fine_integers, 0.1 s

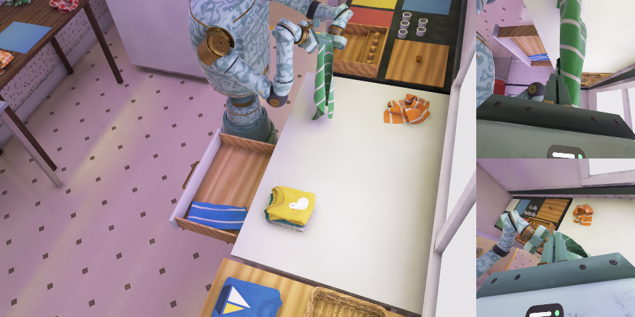R 428 -43 1264, 54 65 -54, 63 -73 -25, 2. L 405 37 1083, -11 -74 -66, 97 -23 10, 2. Base. Camera 779 -1343 2279, -34 52 -79, 90 41 -11
42841,-4344,126354,-22693,-6675,-10764,195,40474,3736,108327,19408,14634,-7798,194,0,0,0

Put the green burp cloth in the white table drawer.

43177,-4555,126269,-22949,-4747,-10697,19,40868,5191,109047,19556,15314,-6437,44,-3,3,7
